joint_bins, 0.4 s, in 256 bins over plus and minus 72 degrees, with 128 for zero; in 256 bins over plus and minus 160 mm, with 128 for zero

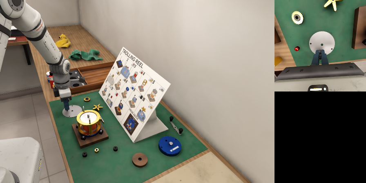R joints -67 34 115 0 31 55, 242 440 833, 0 0 -100, 22 -98 0, 7. Torso joints 471. Base. Camera 365 -365 1450, 23 80 -55, 97 -23 7

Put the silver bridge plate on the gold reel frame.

129 119 129 128 136 124 1 128 128 128 128
